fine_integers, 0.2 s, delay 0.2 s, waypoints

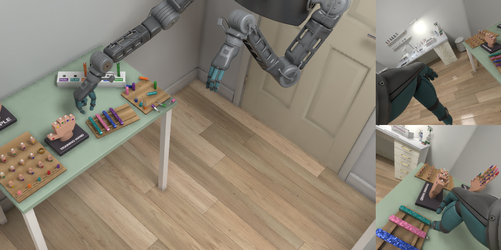R 657 -483 836, 6 12 -99, 92 -39 0, 11, tips 15 29 124, 15 65 125, 6 44 74, -10 40 66. L 459 -3 1138, 0 0 -100, -100 0 0, 96, tips 15 12 123, 21 -106 124, 4 -106 125, -13 -107 122. Base. Camera 1614 468 2301, -58 -29 -76, -51 85 7
65710,-48346,83612,-25605,-16876,-1747,1076,1462,2861,12399,1528,6516,12511,618,4358,7404,-987,4047,6592,45943,-261,113790,-22211,22214,11,9600,1505,1198,12309,2111,-10565,12424,396,-10618,12530,-1255,-10689,12154,0,0,0

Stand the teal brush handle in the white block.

65886,-48123,82957,-25641,-16995,-1674,1102,1459,2872,12399,1478,6481,12526,610,4382,7379,-989,4058,6543,45966,-291,113738,-22214,22218,7,9600,1504,1197,12309,2111,-10565,12424,396,-10618,12530,-1255,-10690,12154,1,-5,0
